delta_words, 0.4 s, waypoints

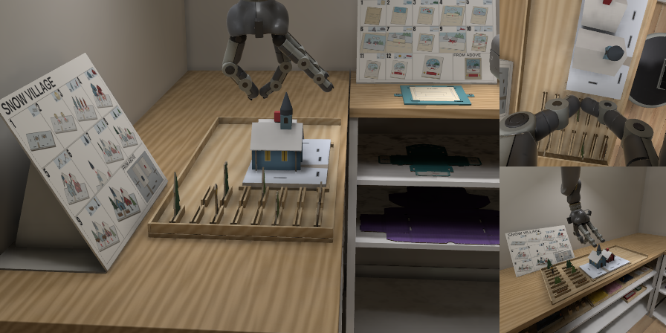R 13 330 1506, 3 99 17, 100 -3 3, 0, tips 0 -16 173, 30 121 161, 0 7 175, -30 122 159. Base. Camera 531, -1 31 95, 100 2 0

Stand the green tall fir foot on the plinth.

R left 58 down 51 near 82 tipaway 10 cw 6 tipleft 1 open 12t500496502i500504496m500509503r500503497 B500500500
